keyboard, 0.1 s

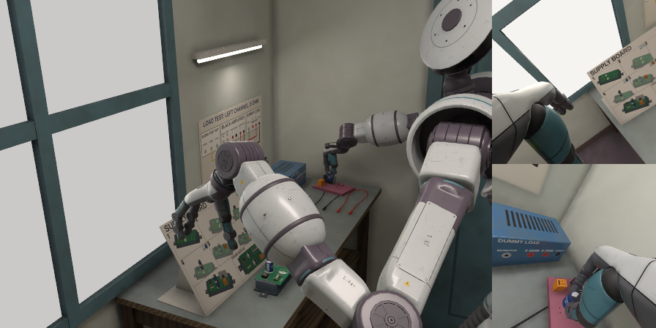R 368 810 2236, -1 100 7, -27 -7 96, 7, tips 21 38 153, 24 77 155, 9 54 83. L -112 563 1123, 0 100 0, 85 0 -53, 119, tips 21 14 152, 30 -130 154, 6 -130 154. Base. Camera 905, -1 32 95, 100 3 0

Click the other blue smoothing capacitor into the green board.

R> a7 r9 s19 q2 x7
